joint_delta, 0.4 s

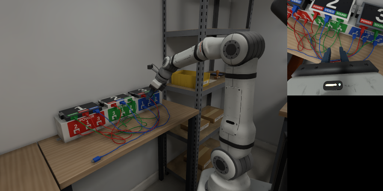R joints 35 -3 112 27 44 -53, 496 -219 171, 57 -1 -82, 4 -100 3, 28. Torso joints 309. Camera 94 611 481, 44 -84 -31, -89 -45 -5

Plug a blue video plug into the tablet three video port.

R370488511515544426500
